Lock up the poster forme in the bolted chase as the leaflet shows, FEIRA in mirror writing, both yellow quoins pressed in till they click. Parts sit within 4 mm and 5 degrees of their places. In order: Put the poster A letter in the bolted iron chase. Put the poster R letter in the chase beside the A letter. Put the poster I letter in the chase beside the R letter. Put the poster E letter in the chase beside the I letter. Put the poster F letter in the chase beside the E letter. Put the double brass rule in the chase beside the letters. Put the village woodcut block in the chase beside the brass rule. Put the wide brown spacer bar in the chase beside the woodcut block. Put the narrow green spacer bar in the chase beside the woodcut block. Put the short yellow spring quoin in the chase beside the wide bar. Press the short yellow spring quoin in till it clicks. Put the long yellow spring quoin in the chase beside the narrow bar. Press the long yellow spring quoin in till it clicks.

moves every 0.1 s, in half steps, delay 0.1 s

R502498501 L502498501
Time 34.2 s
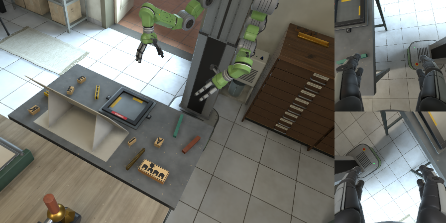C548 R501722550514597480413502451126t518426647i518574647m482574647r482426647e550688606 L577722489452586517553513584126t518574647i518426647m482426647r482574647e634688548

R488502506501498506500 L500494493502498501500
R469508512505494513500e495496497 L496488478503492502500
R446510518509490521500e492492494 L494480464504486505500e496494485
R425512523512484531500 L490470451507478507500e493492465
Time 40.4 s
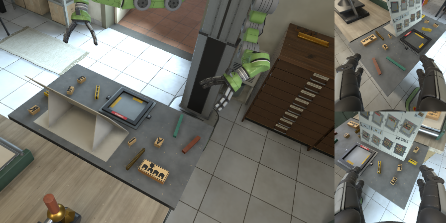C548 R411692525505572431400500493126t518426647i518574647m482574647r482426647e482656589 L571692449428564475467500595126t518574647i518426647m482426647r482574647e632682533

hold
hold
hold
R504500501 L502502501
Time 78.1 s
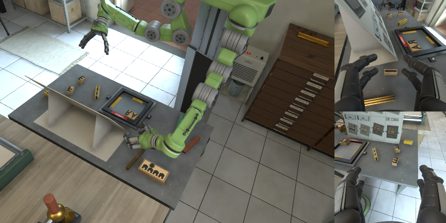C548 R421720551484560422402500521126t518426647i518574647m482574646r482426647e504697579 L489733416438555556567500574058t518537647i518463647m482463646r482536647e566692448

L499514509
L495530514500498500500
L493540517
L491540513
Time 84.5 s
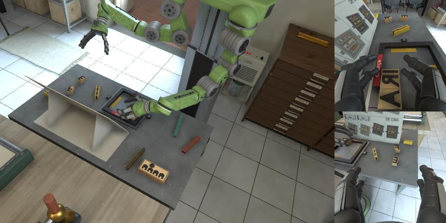C548 R421720551484560422402500521126t518426647i518574647m482574646r482426647e504698579 L473742462423555534545507589058t518537647i518463647m482462647r482538647e580717491

Lm500502500r500497500
Lm500505500r500494500
Lm500505500
Lr500497500
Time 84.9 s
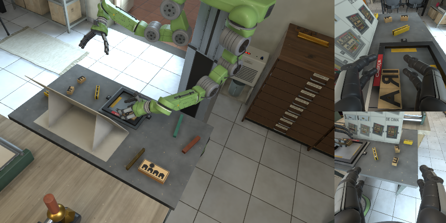C548 R421720551484560422402500521126t518426647i518574647m482574646r482426647e504698579 L473742462423555534545507589058t518537647i518463647m482462647r482538647e580717491

hold
hold
R500498503 L503484502m500499500
R500498507 L500468503
L492456511
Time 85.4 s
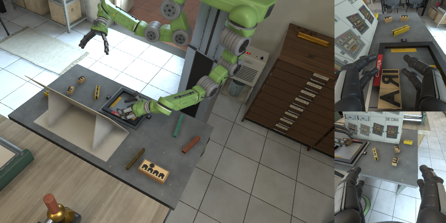C548 R421720551484560422402500521126t518426647i518574647m482574646r482426647e504698579 L473741462423555534545507589058t518537647i518463647m482463647r482537647e580717491

L479454527501502498500
L461462548
L445474564502502497500
L437486575502504497500
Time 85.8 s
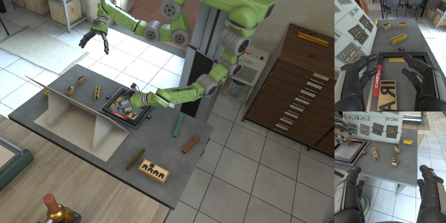C548 R421720552484560422402500521126t518426647i518574647m482574646r482426647e503697579 L469733468424555535546507589058t518537647i518463647m482463647r482537647e577714491

L432492579501504496500
L432498582
L432498582501502498500
L433500580502504497500
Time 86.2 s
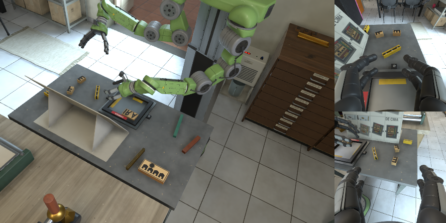C548 R421720552484560422402500521126t518426647i518574647m482574646r482426647e503697579 L452731487427558537548504588058t518537647i518463647m482463647r482537647e566711493

L432502579
L430502581500502497500
L432502582500502497500
L437502575501504498500
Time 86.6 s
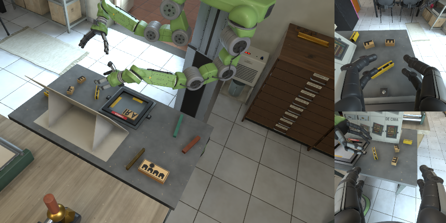C548 R421720552484560422402500521126t518426647i518574647m482574646r482426647e503697579 L439732502429559539550502587058t518537647i518463647m482463647r482537647e557708496

L444502568502502497500
L455500554501502498500
L468500538
L485500521500500500500
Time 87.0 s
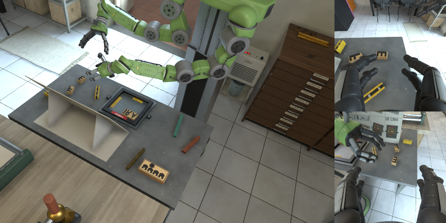C548 R421720552484560422402500521126t518426647i518574647m482574646r482426647e503697579 L426733517432561541552500586058t518537647i518463647m482463647r482537647e546703500

hold
hold
hold
hold
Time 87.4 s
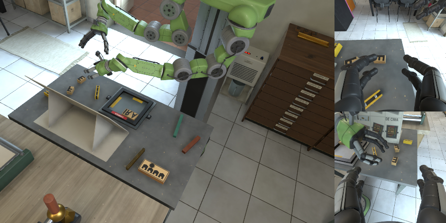C548 R421720552484560422402500521126t518426647i518574647m482574646r482426647e504697579 L424733519432561541552500586058t518537647i518463647m482463647r482537647e543702501

hold
R503498500
R504498498
hold
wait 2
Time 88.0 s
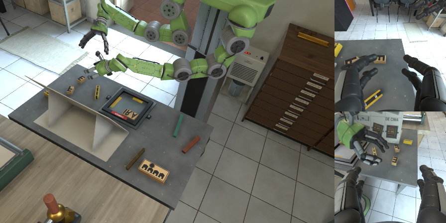C548 R421720552484560422402500521126t518426647i518574647m482574646r482426647e504697579 L424733519432561541552500586058t518537647i518463647m482463647r482537647e543702501

B503497500
B513489501
B524480502
B529476502
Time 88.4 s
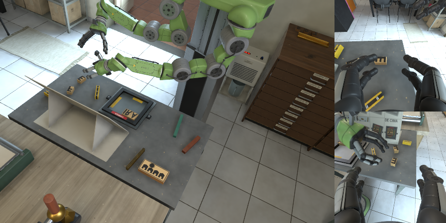C548 R418718551483560422402499521126t518426647i518574647m482574646r482426647e501698578 L421732519431560541552501586058t518537647i518463647m482463647r482537647e541702500

B526479502
B515489501
hold
hold
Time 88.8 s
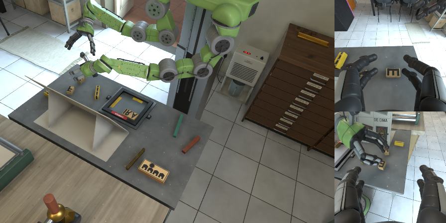C548 R402722548485561422402501520126t518426647i518574647m482574646r482426647e488698576 L406735515433561541551499586058t518537647i518463647m482463647r482537647e528702498

hold
hold
hold
hold
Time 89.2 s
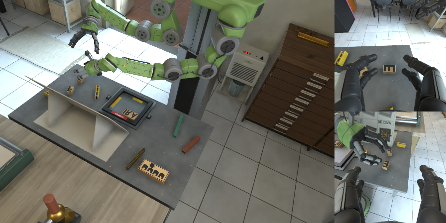C548 R407719549484560422402500520126t518426647i518574647m482574646r482426647e489697576 L411732516431560541551500586058t518537647i518463647m482463647r482537647e529702498

hold
hold
hold
hold
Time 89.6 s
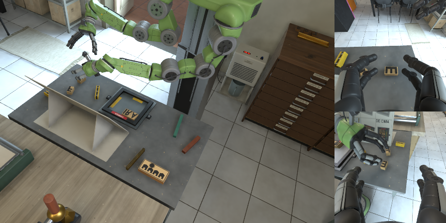C548 R405720548484560422402500520126t518426647i518574647m482574646r482426647e488697576 L409733516432561541551500586058t518537647i518463647m482463647r482537647e529702498

L498514506
L494532513
L491540513
L492538511
